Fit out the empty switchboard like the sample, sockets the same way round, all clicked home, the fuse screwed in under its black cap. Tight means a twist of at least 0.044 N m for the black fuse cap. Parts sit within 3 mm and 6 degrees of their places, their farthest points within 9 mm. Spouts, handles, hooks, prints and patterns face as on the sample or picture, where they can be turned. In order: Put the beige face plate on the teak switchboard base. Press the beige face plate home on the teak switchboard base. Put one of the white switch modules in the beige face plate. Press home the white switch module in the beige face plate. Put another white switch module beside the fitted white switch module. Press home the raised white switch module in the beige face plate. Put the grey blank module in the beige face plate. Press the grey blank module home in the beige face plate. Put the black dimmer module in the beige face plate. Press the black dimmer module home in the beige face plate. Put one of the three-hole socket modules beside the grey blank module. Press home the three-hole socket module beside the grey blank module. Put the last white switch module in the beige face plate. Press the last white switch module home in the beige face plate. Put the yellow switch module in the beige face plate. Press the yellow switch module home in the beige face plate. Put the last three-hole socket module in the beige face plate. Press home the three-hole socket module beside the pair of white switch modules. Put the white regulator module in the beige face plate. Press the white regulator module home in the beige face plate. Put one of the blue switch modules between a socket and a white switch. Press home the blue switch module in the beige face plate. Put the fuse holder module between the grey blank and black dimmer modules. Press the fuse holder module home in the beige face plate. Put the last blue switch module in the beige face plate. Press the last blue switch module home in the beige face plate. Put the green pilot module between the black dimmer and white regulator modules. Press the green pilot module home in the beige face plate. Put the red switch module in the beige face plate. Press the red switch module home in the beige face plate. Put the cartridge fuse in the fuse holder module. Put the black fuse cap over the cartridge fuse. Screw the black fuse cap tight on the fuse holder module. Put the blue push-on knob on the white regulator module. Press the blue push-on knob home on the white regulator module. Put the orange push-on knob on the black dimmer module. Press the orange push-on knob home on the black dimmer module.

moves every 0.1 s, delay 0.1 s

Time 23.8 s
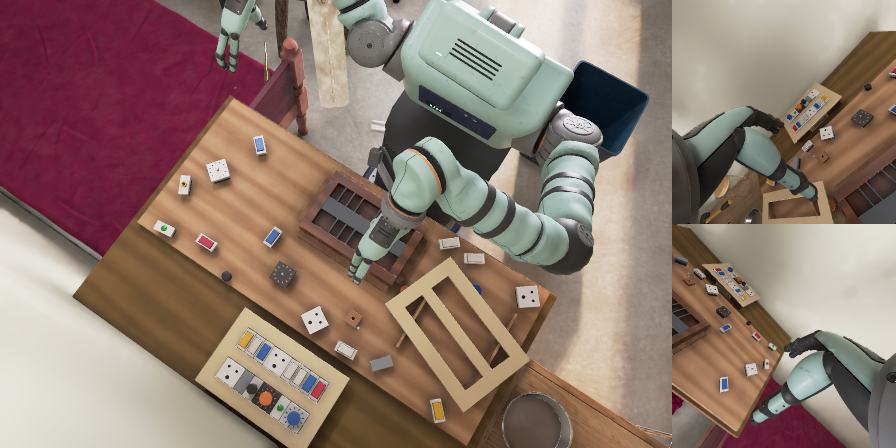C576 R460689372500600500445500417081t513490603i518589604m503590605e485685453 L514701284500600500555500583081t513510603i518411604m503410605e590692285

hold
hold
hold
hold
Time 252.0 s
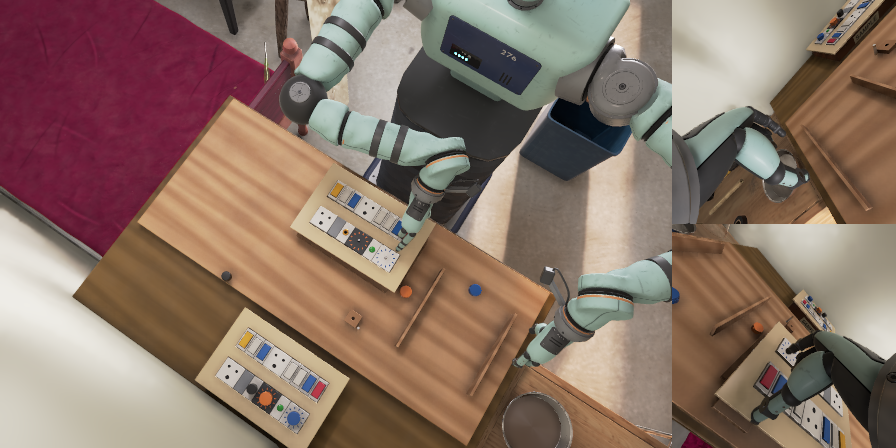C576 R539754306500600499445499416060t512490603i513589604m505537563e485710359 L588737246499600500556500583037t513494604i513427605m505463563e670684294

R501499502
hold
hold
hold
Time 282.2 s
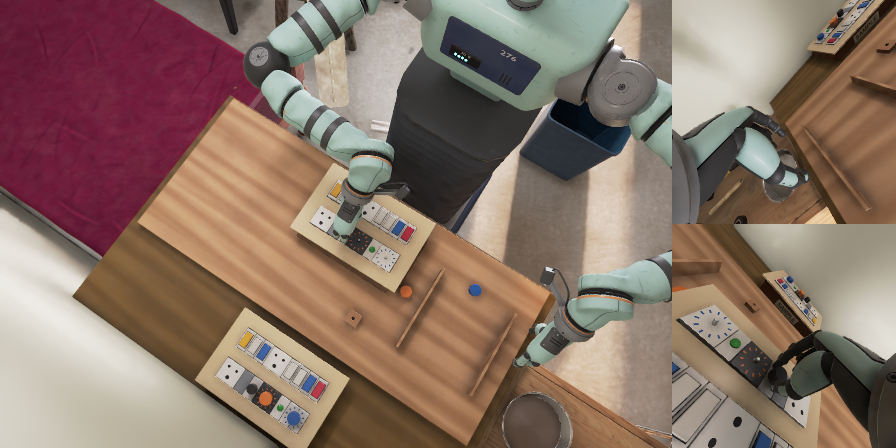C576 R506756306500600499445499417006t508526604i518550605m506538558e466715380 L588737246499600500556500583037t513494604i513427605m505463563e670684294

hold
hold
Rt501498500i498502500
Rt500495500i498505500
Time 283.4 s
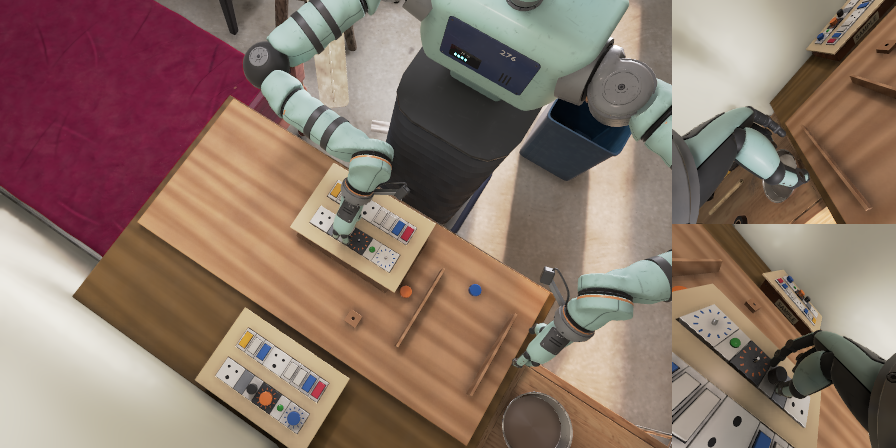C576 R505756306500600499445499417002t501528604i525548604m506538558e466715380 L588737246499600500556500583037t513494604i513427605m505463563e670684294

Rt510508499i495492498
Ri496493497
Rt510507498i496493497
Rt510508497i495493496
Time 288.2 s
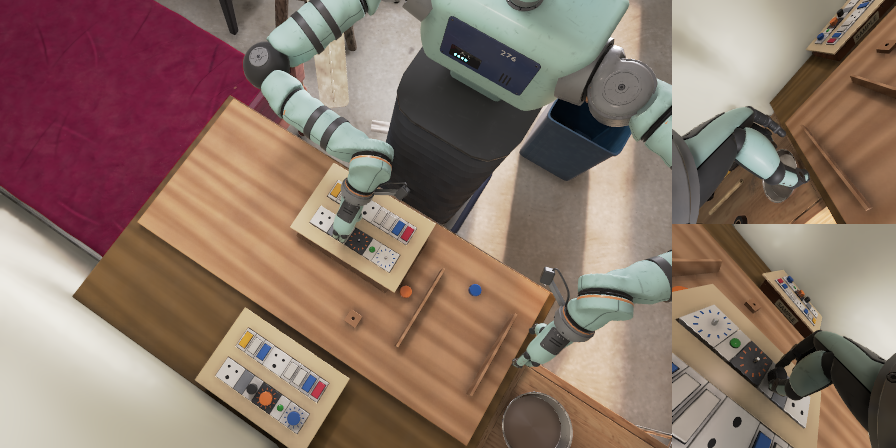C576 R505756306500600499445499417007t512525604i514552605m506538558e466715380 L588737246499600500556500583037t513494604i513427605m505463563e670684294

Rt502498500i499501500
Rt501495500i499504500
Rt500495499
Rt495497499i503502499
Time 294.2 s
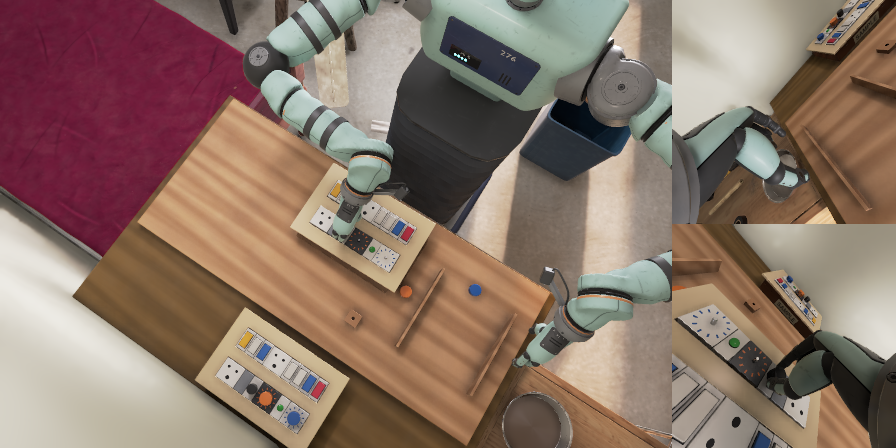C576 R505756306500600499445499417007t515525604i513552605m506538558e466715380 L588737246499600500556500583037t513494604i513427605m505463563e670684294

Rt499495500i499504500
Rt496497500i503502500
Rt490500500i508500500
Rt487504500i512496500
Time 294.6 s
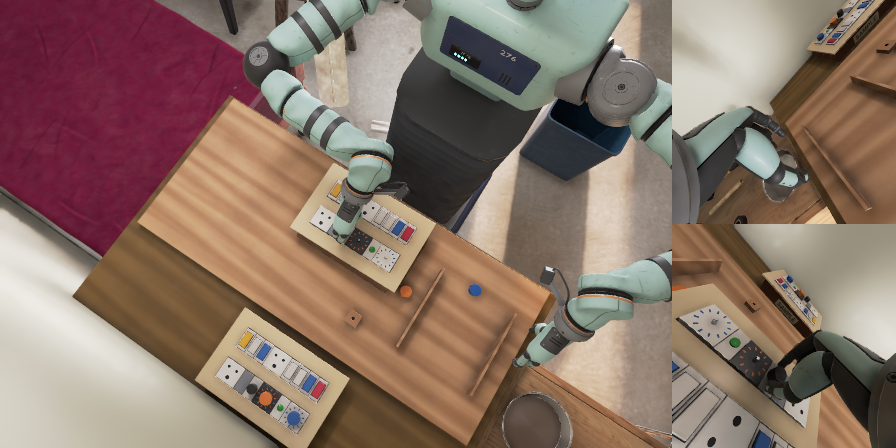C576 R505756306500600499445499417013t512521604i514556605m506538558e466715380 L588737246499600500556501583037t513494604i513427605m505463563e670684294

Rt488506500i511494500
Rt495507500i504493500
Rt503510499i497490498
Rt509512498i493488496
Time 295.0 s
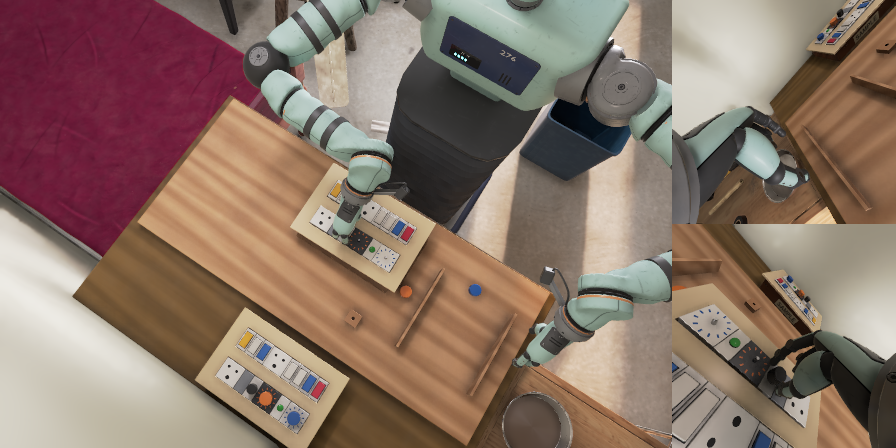C576 R505756306500600499445499417004t500527604i525550605m506538558e466715380 L588737246499600500556500583037t513494604i513427605m505463563e670684294

Rt511508499i495491497
hold
Ri496492497
Rt509508497i495492496
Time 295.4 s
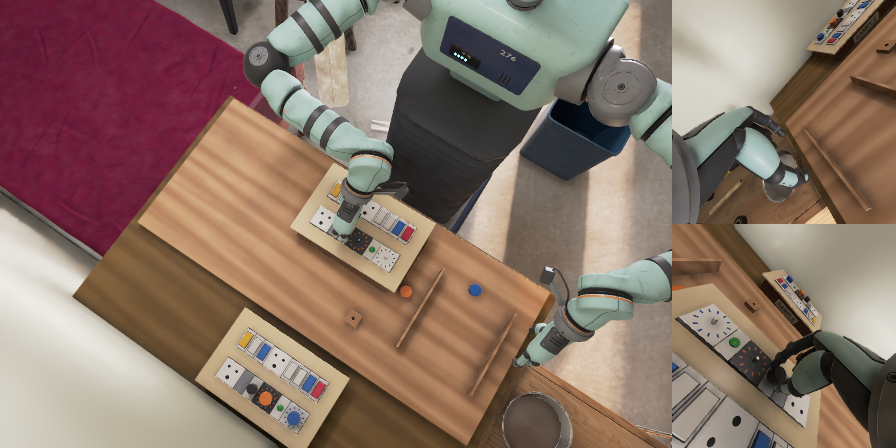C576 R505756306500600499445499417002t504529604i523548605m506538558e466715380 L588737246499600500556500583037t513494604i513427605m505463563e670684294

Rt510509497
Rt510510497i495491496
Rt510511496i496490496
Rt509511496i496489496
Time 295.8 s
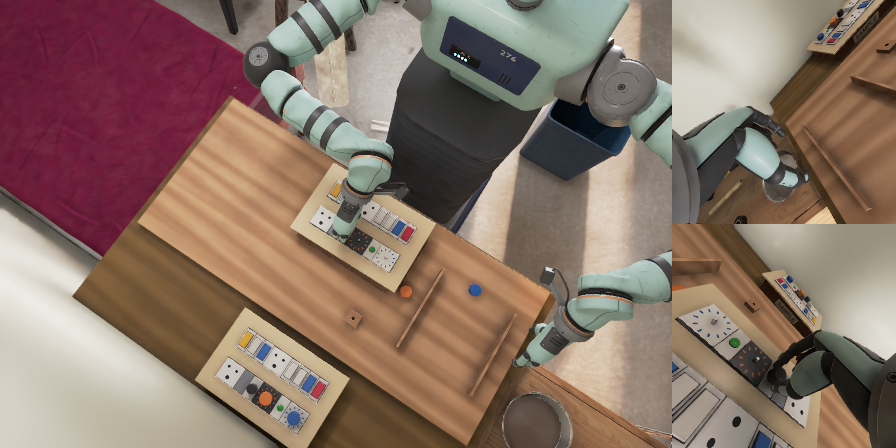C576 R505756306500600499445499417006t508526604i517551605m506538558e466715380 L588737246499600500556500583037t513494604i513427605m505463563e670684294

Rt508512496
Rt503512496i500488496
Rt502506498i501493498
Rt500498499i500501499
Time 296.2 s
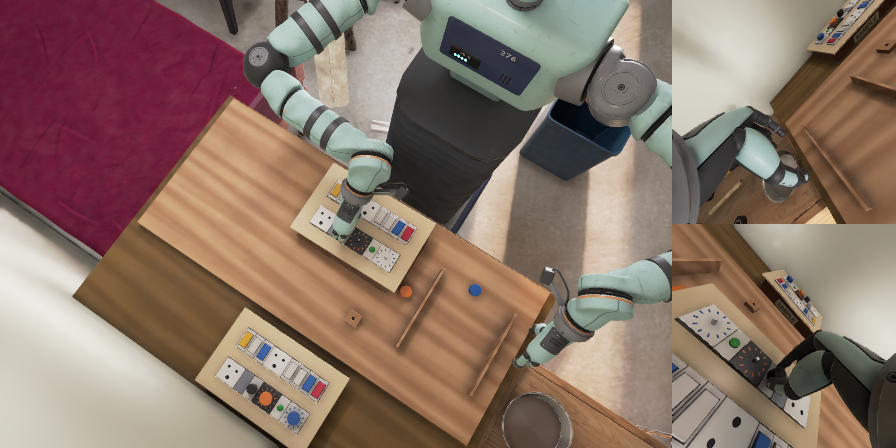C576 R505756306500600499445499417007t514526604i513552605m506538558e466715380 L588737246499600500556500583037t513494604i513427605m505463563e670684294

Rt501495500i500505500
Rt500496500
hold
Rt499498500
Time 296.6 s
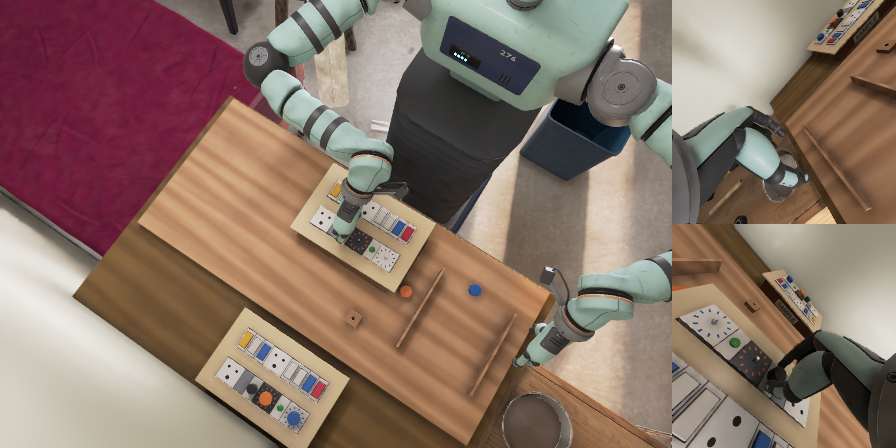C576 R505756306500600499445499417014t514521604i513557605m506538558e466715380 L588737246499600500556501583037t513494604i513427605m505463563e670684294

Rt499499500
Rt500501500
Rt500501500m500499503
Rt499500500
Ri500501500m500499503
hold
R499499502
hold
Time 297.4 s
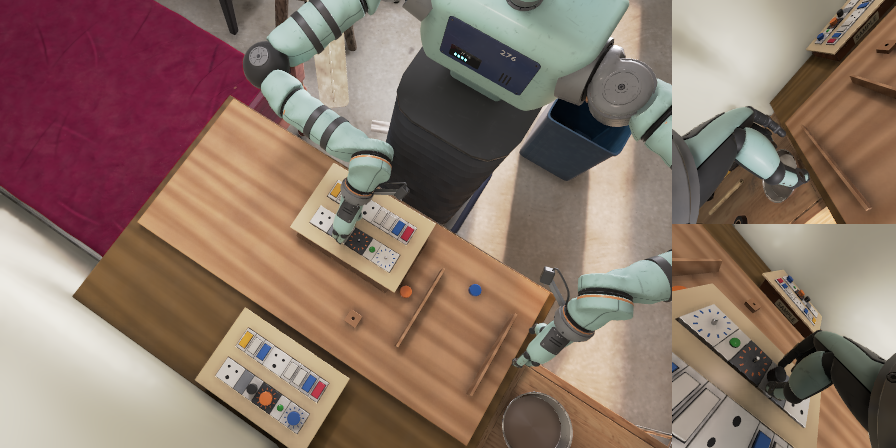C576 R505756306500600499445499417014t513521604i513558605m506537562e466715380 L588737246499600500556500583037t513494604i513427605m505463563e670684294

R499498501
hold
hold
Ri500499500
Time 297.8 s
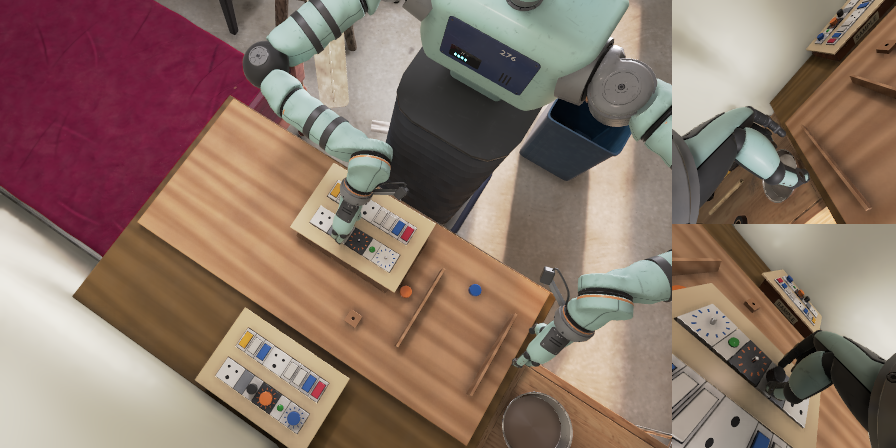C576 R505756306500600499445499417014t513521604i513558605m506536562e466715380 L588737246499600500556500583037t513494604i513427605m505463563e670684294

Rt500504501i500495500
hold
Rt500504500i500495500
Rt500503500i500495500
Rt500503499i500498499
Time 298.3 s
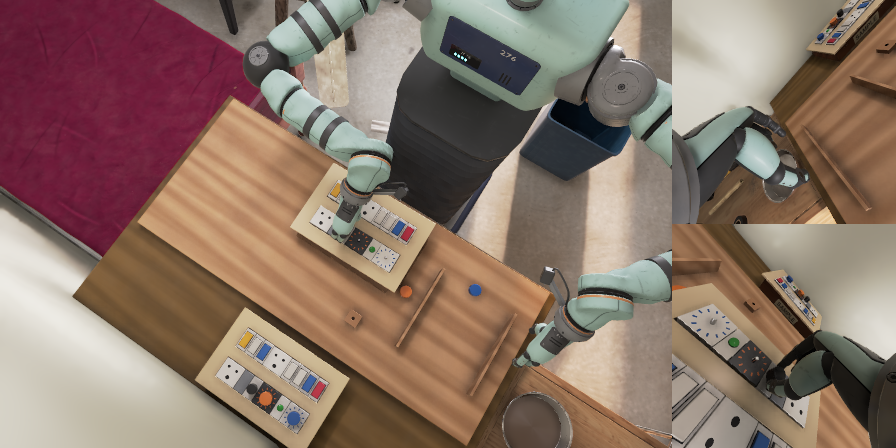C576 R505756306500600499445499417009t513523605i513554606m506536562e466715380 L588737246499600500556500583037t513494604i513427605m505463563e670684294

Rt501507498i501495498
R500499502t501511497i502491497m500500497
Rt501512497i502490497
Rt501510497
Rt500506498i500494498m500500497
Rt500504499i500496499
Rm500500497
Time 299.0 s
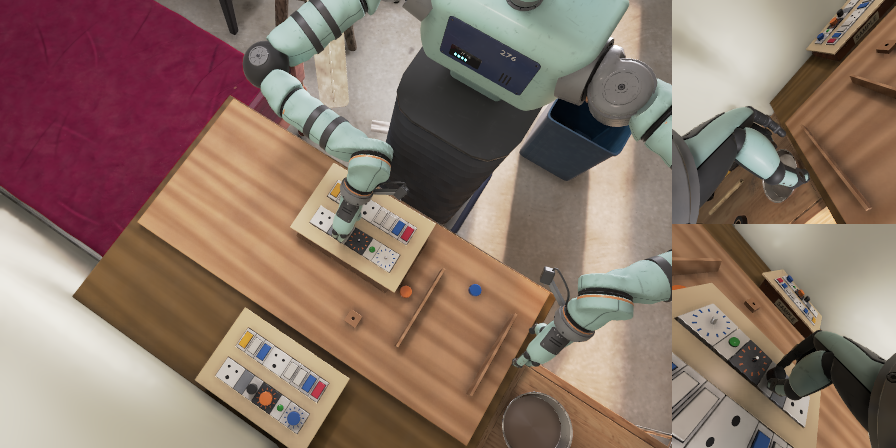C576 R505756306500600499445499417007t513525604i513553605m506537558e466715380 L588737246499600500556500583037t513494604i513427605m505463563e670684294

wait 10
Rt501509498i501492498m500500501
Rt500498500i500502500m500500502
Rt499495500i500505500
Rt495496500i504504500m500500502
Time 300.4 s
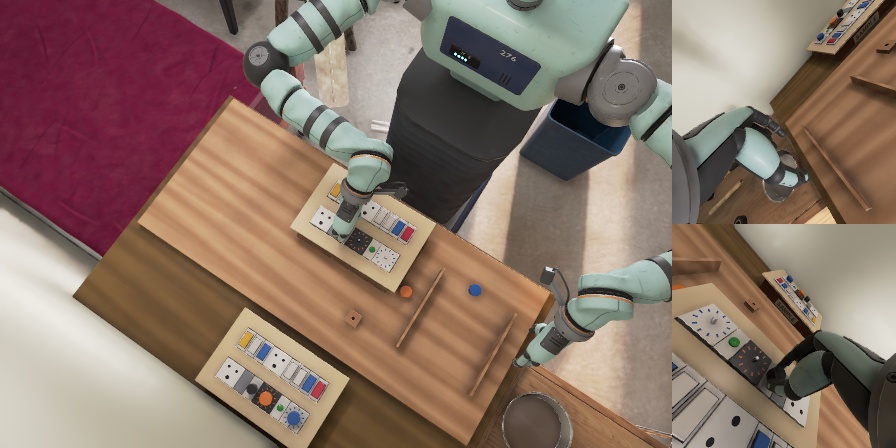C576 R505756306500600499445499417009t513524604i513555605m506536557e466715380 L588737246499600500556500583037t513494604i513427605m505463563e670684294

Rt490500500i509500500m500500502
Rt488504500i512496500m500500502
Rt490506500i510494500m500500502
Rt497508500i504493499
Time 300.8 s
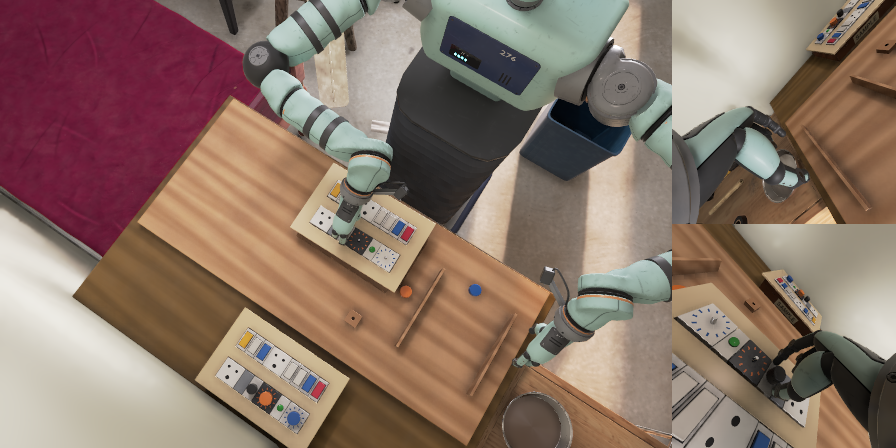C576 R505756306500600499445499417010t502523605i524555605m506536559e466715380 L588737246499600500556500583037t513494604i513427605m505463563e670684294

Rt505510499i497490498m500500501
Rt509512499i493488497m500500501
Rt510507500
Rt509506499
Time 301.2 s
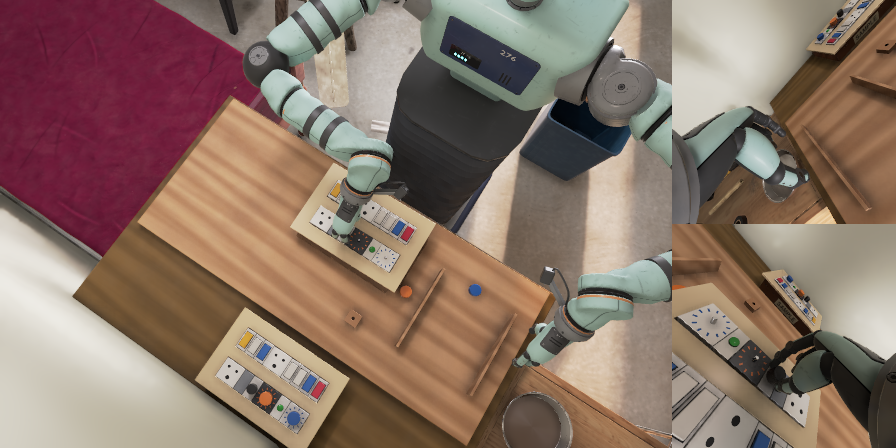C576 R505756306500600499445499417000t502530605i524548605m506536561e466715380 L588737246499600500556500583037t513494604i513427605m505463563e670684294

Rt510507499i496493497
Rt510507498i495493497m500500501
Rt510508497i494492496
Rt510509496i494492496
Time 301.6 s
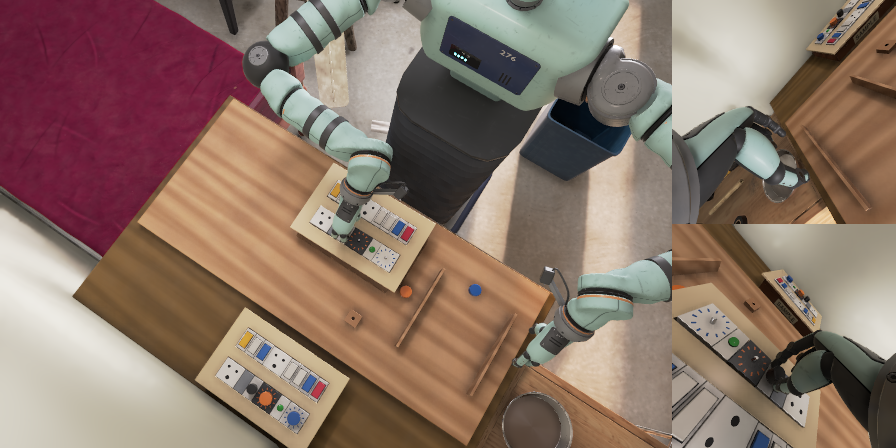C576 R505756306500600499445499417003t505528605i521550605m506536561e466715380 L588737246499600500556500583037t513494604i513427605m505463563e670684294

Rt510510496
Ri497490496
Rt507512496
Rt503499500i497501500
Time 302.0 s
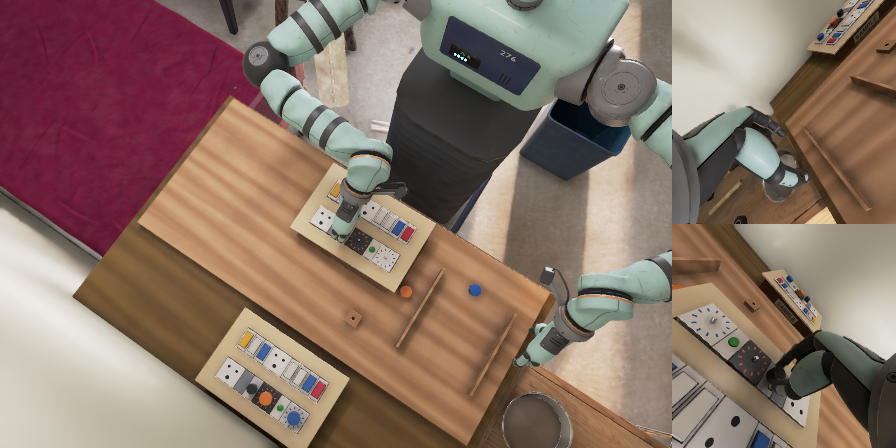C576 R505757306500600499445499417007t512525605i515552605m506536562e466715380 L588737246499600500556500583037t513494604i513427605m505463563e670684294

Rt502496500i498504500
Rt501495500i499505500
Rt498496500i502504500
Rt492499500i507501500
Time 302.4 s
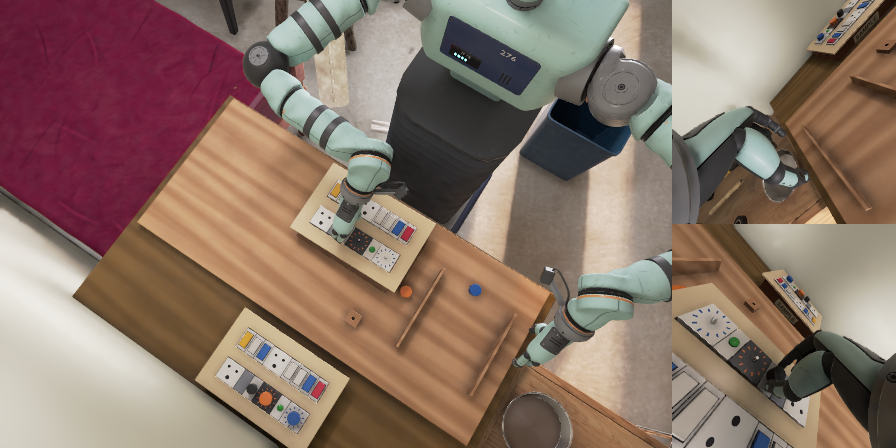C576 R505756306500600499445499417013t514521605i513557605m506536562e466715380 L588737246499600500556501583037t513494604i513427605m505463563e670684294

Rt487503500i512497500
Rt487507500i512494500
Rt493508500i507493500
Rt501510499i499491498
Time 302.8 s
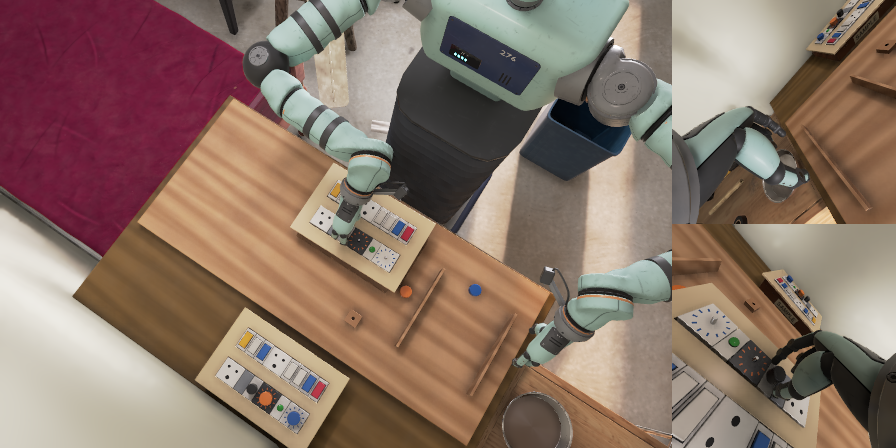C576 R505756306500600499445499417009t500524605i526554605m506536562e466715380 L588737246499600500556500583037t513494604i513427605m505463563e670684294

Rt508512499i494488497
Rt509511498i493488496
Rt510506499i495493498
Rt510506499
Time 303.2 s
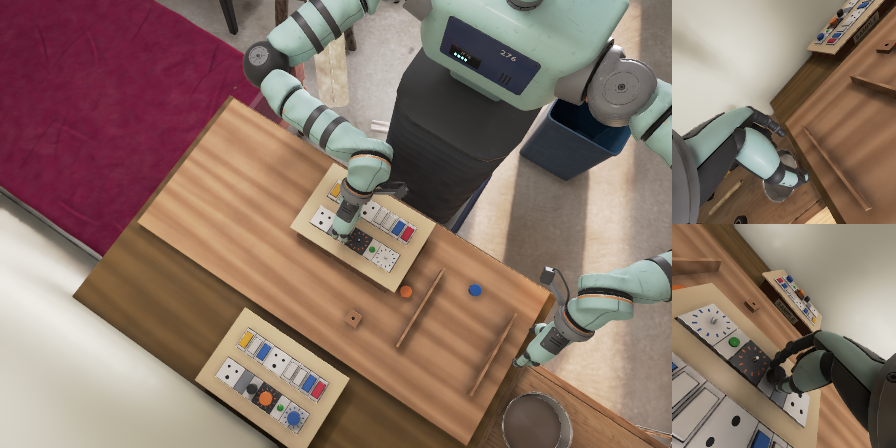C576 R505756306500600499445499417000t502530605i523548605m506536562e466715380 L588737246499600500556500583037t513494604i513427605m505463563e670684294

Rt510507498i496493497
Rt510508497i495492496
Rt510509497i495492496
Rt510510497i495491496
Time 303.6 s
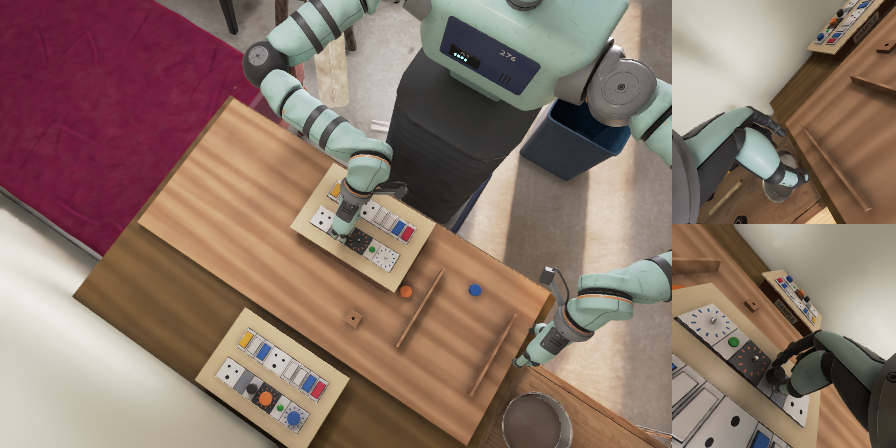C576 R505756306500600499445499417004t506527605i520551605m506536562e466715380 L588737246499600500556500583037t513494604i513427605m505463563e670684294

Rt509511496i496490496
Rt508512496
Rt506512496
Rt502498500i499503500
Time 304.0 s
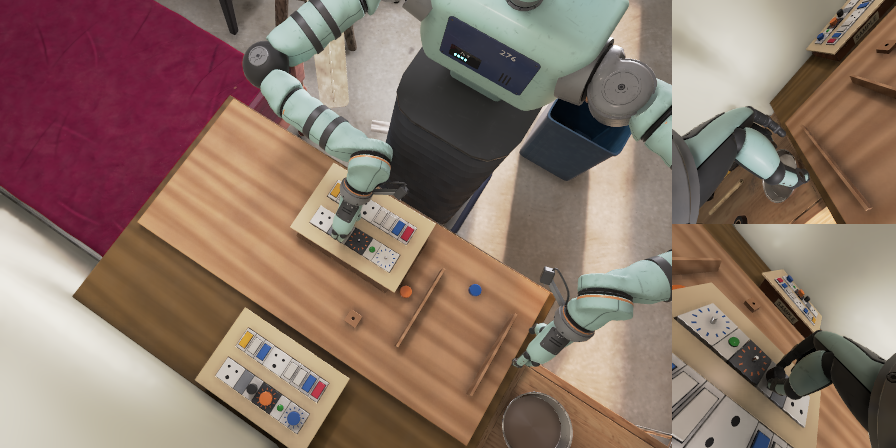C576 R505757306500600499445499417007t513525605i514552605m506536562e466715380 L588737246499600500556500583037t513494604i513427605m505463563e670684294

Rt501495500i499506500
Rt499495500
Rt494497500i504503500
Rt488501500i510498500
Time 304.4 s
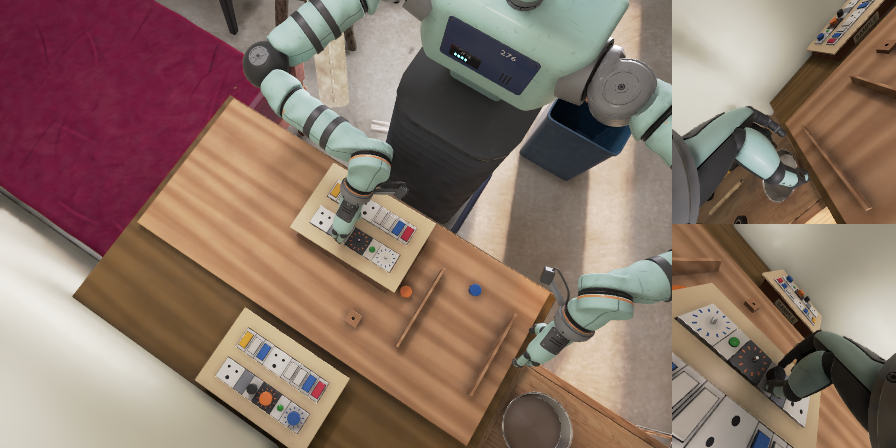C576 R505756306500600499445499417014t514521605i513558605m506536562e466715380 L588737246499600500556501583037t513494604i513427605m505463563e670684294

Rt486505500i513495500
Rt490507500i509493500
Rt498509499i502492499
Rt506511499i496489498
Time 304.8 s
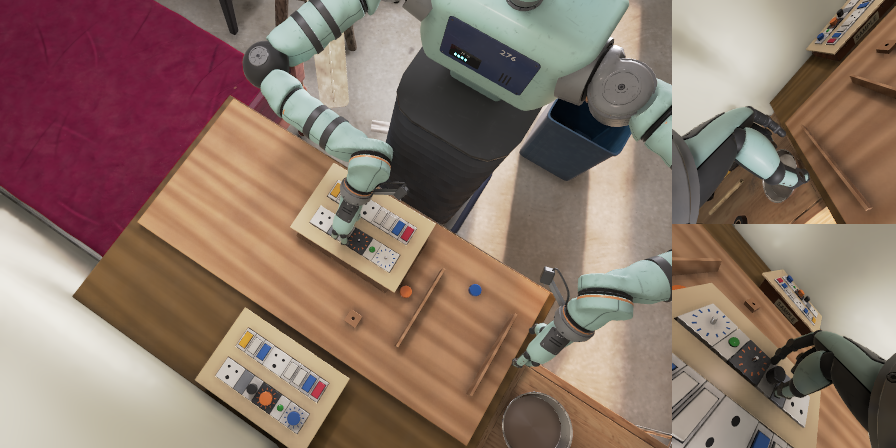C576 R505756306500600499445499417007t499525605i526552605m506536562e466715380 L588737246499600500556500583037t513494604i513427605m505463563e670684294

Rt510512498i494488497
Rt510507500i495492498
Rt510506499
Ri495493497
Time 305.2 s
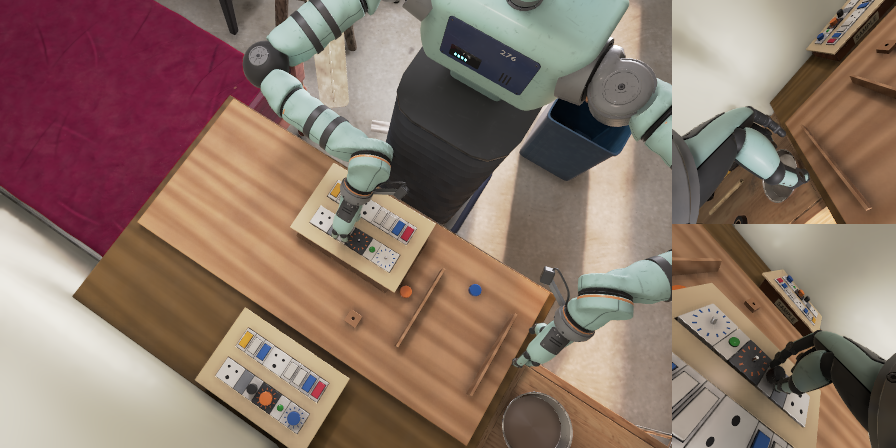C576 R505756306500600499445499417000t503529605i523548605m506536562e466715380 L588737246499600500556501583037t513494604i513427605m505463563e670684294

Rt510508497
Ri495492496
Rt510510497i495492496
Rt510511496i495491496
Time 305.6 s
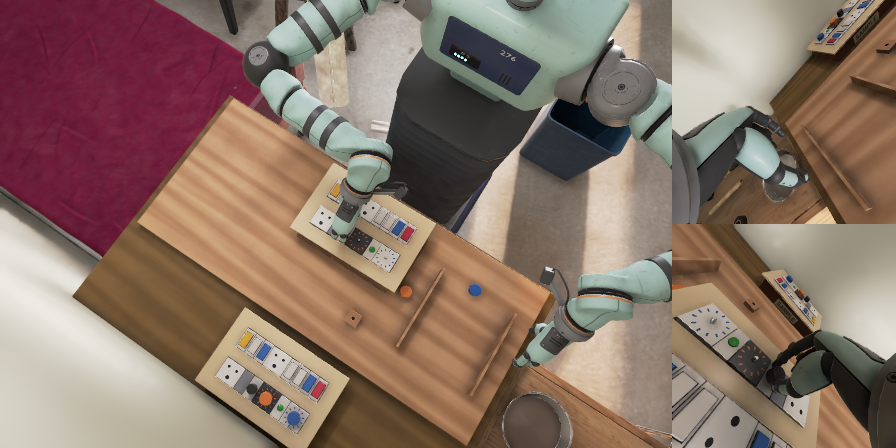C576 R505756306500600499445499417004t507526605i520551605m506536562e466715380 L588737246499600500556500583037t513494604i513427605m505463563e670684294

Ri496490496
Rt507512496
Rt502499500i498502500
Rt500495500i499505500
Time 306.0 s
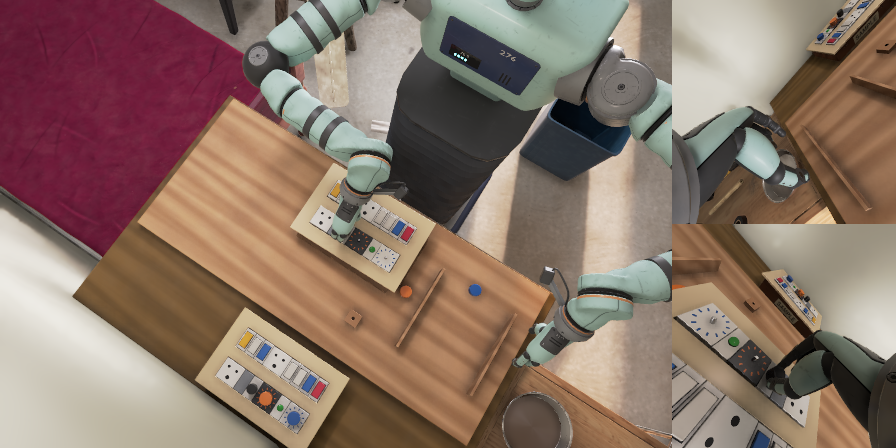C576 R505757306500600499445499417007t514525605i513552605m506536562e466715380 L588737246499600500556500583037t513494604i513427605m505463563e670684294

Rt500495500i500505500
Rt497496500i503503500
Rt491500500i508500500
Rt486504500i512496500
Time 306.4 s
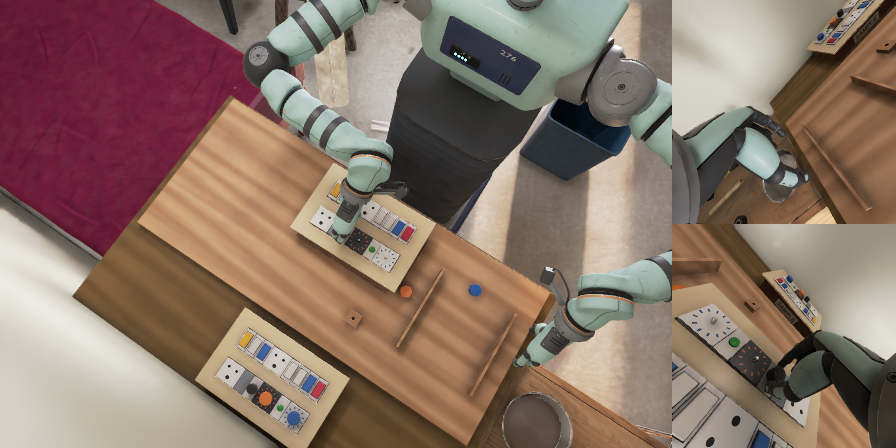C576 R505756306500600499445499417014t512520605i515557605m506536562e466715380 L588737246499600500556500583037t513494604i513427605m505463563e670684294

Rt487507500i511494500
Rt494508499i505493499
Rt503510499i498491498
Rt509512498i494488497
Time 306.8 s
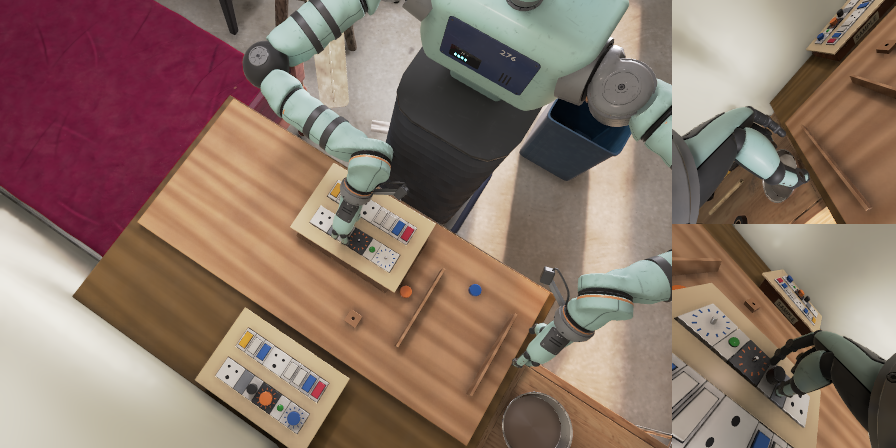C576 R505756306500600499445499417003t499527605i526551605m506536562e466715380 L588737246499600500556500583037t513494604i513427605m505463563e670684294

Rt511507500
Ri496493498
Rt510506499i495493497
Rt510507498
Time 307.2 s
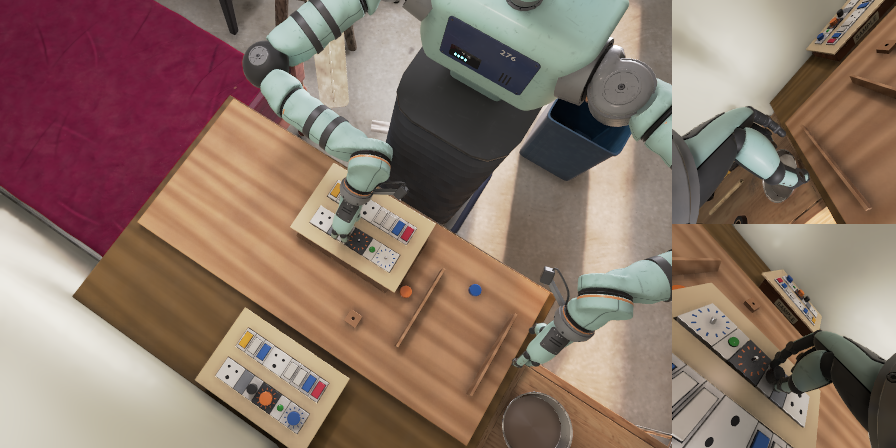C576 R505756306500600499445499417001t504529605i523548605m506536562e466715380 L588737246499600500556500583037t513494604i513427605m505463563e670684294

Rt510508497i495492496
Ri495492496
Rt510510496i495491496
Rt509511496i496490496
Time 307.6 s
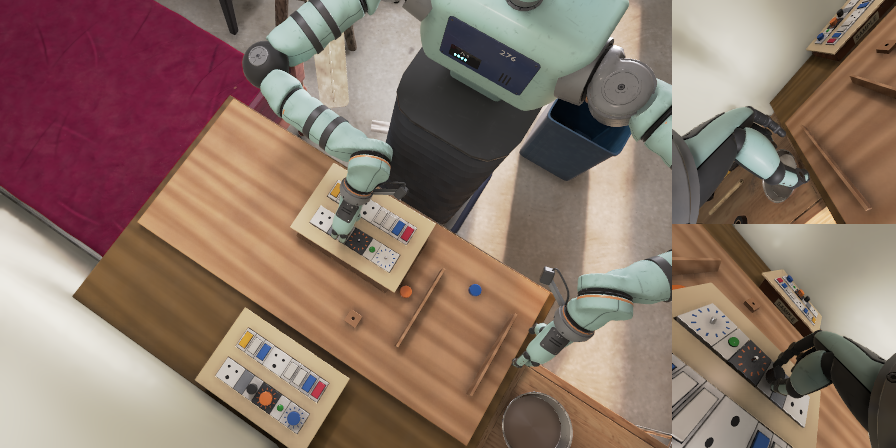C576 R505757306500600499445499417005t508526605i518551605m506536562e466715380 L588737246499600500556500583037t513494604i513427605m505463563e670684294

Rt508512496
Rt503499499i497502500
Rt501497499i498504500
Rt501495500i499505500
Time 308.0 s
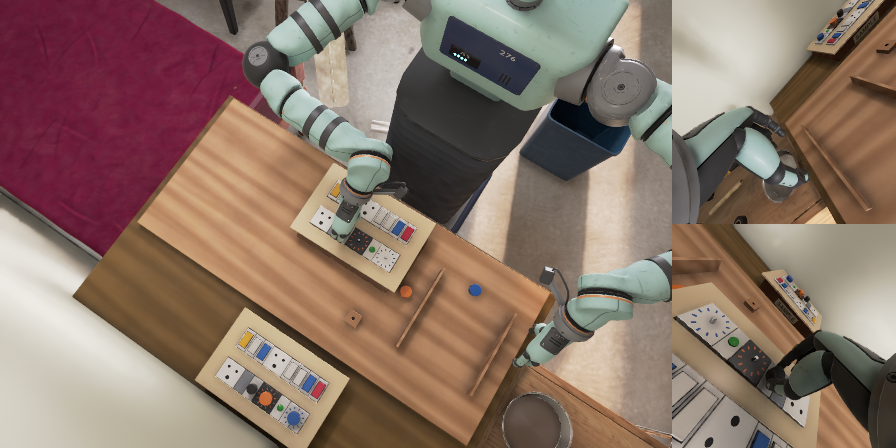C576 R505757306500600499445499417008t513524604i513554605m506536562e466715380 L588737246499600500556500583037t513494604i513427605m505463563e670684294

Rt499496500i501504500
Rt493498500i506502500
Rt488502500i511498500
Rt486506500i512494500
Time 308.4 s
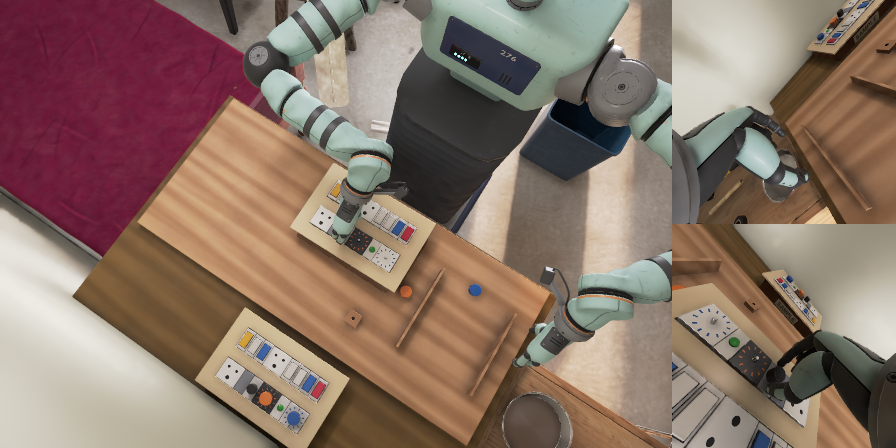C576 R505756306500600499445499417014t510520604i517558605m506536562e466715380 L588737246499600500556500583037t513494604i513427605m505463563e670684294

Rt492508500i508493500
Rt500509500i501491499
Rt507511499i495489497
Rt509512498i493488496
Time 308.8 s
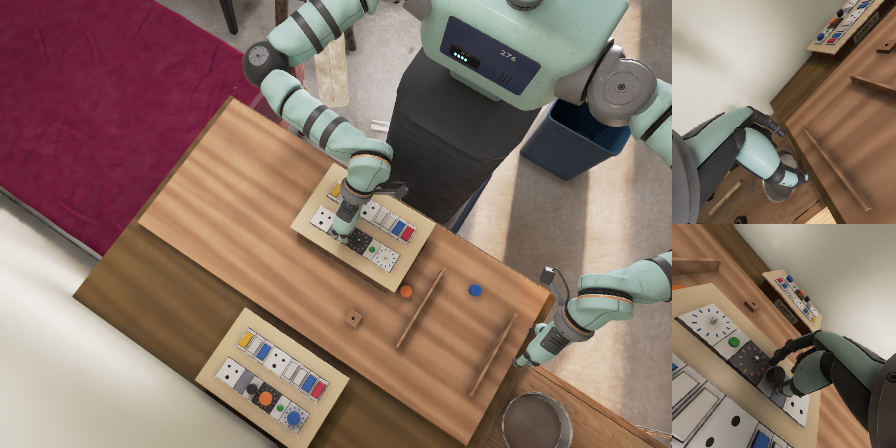C576 R505756306500600499445499417001t501529604i525549605m506536562e466715380 L588737246499600500556500583037t513494604i513427605m505463563e670684294

Rt510507500i495493498
Rt510506499
Ri495493497
Rt510508497
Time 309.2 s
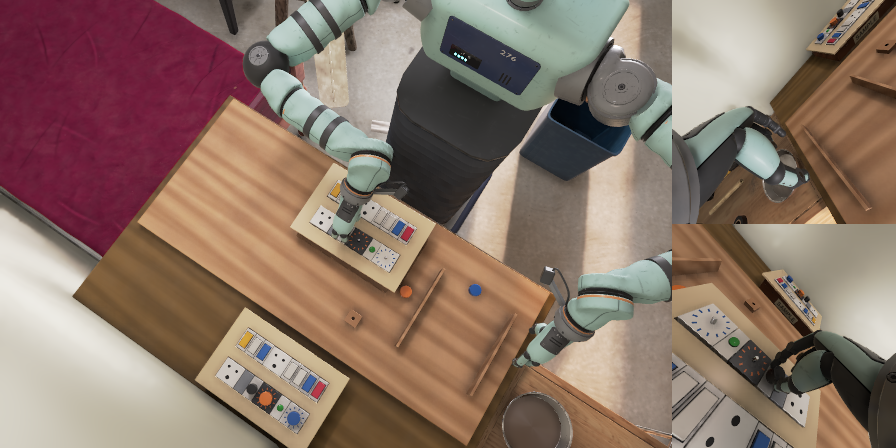C576 R505756306500600499445499417001t504529605i523549605m506536562e466715380 L588737246499600500556501583037t513494604i513427605m505463563e670684294

Ri495492496
Rt510510496i495491496
Ri495491496
Rt508512496
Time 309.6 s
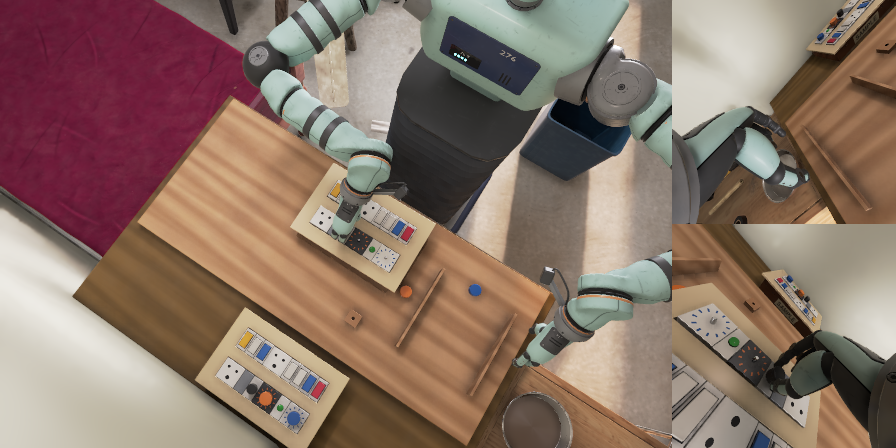C576 R505757306500600499445499417006t510526605i517552605m506536562e466715380 L588737246499600500556500583037t513494604i513427605m505463563e670684294

hold
Rt502498500i499502500
Rt501495500i499505500
Rt500495500i499505500
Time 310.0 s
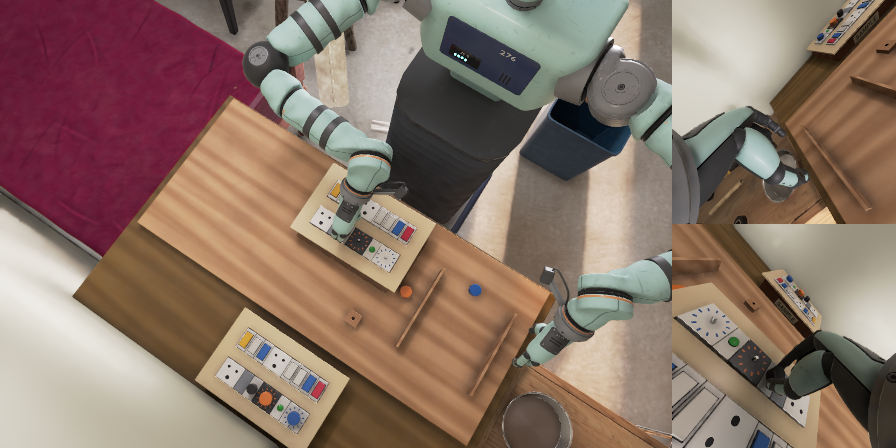C576 R505757306500600499445499417008t514524605i513554605m506536562e466715380 L588737246499600500556500583037t513494604i513427605m505463563e670684294

Rt495497500i503503500
Rt489500500i509500500
Rt486505500i513496500
Rt488507500i511494500
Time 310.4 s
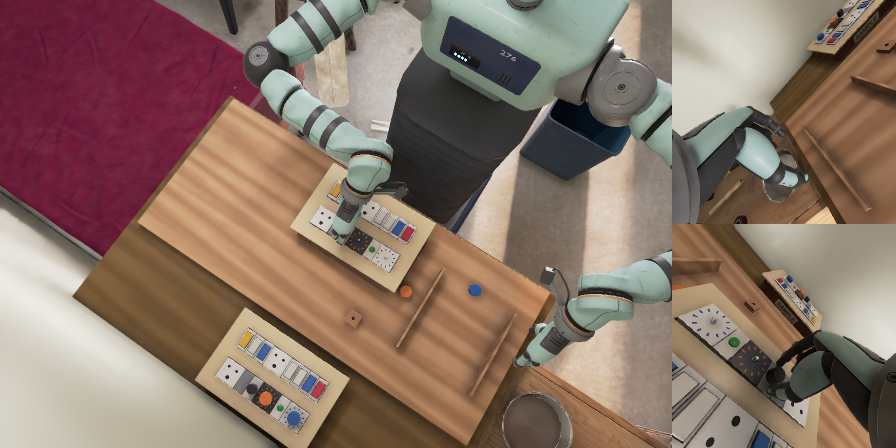C576 R505756306500600499445499417013t506521605i519557605m506536562e466715380 L588737246499600500556500583037t513494604i513427605m505463563e670684294

Rt496508499i504492499
Rt505511499i497490498
Rt510512498i493488497
Rt511507500
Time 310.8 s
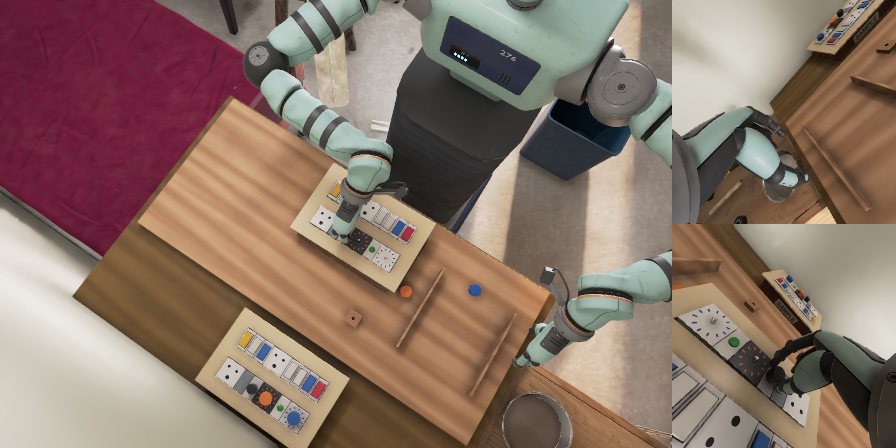C576 R505756306500600499445499417000t501530604i524548604m506536562e466715380 L588737246499600500556500583037t513494604i513427605m505463563e670684294

Rt510506499
Rt510506499i496493497
Rt509507498i495492497
Rt510508497i495492496
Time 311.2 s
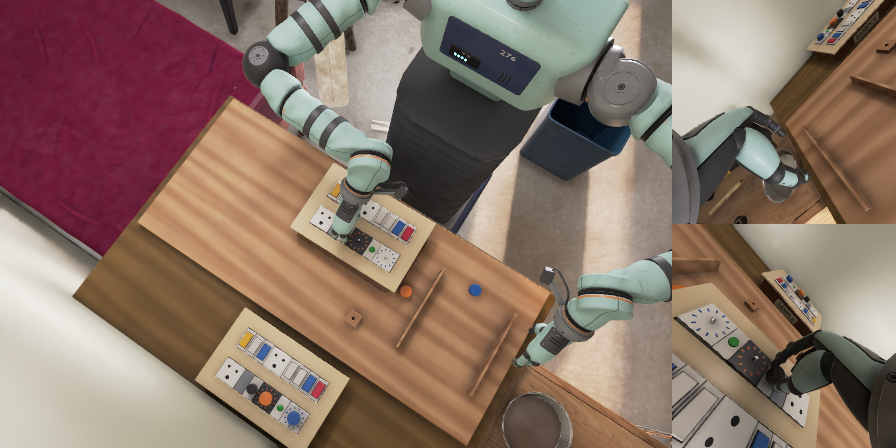C576 R505756306500600499445499417002t505528605i522549605m506536562e466715380 L588737246499600500556500583037t513494604i513427605m505463563e670684294

Rt510509497i495492496
Rt510510496i496491496
Rt509511496i496490496
hold
